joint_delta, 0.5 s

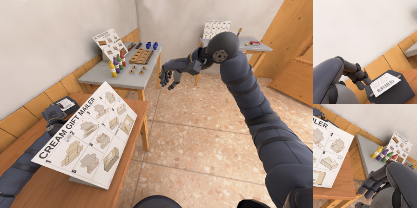R joints 64 37 -31 119 69 -90 18, 502 -106 1116, 16 16 -97, 70 68 22, 13, tips 15 33 124, 21 61 126, 4 61 126, -12 61 121, -27 64 109. L joints 16 48 -22 97 -26 -51 84, 639 468 894, 63 31 -71, -57 -43 -70, 31, tips 15 -24 124, 24 -70 126, 6 -70 125, -10 -40 66, -21 -39 60. Torso joints 664. Base. Head -8 44. Camera 131 -11 1379, 71 -10 -70, -14 -99 0

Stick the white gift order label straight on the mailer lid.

R500500500501500500500501t500500500i500500500m500500500r500500500l500501500 L529358498298066566809499t500500500i500500500m500501500r500499500l500501499
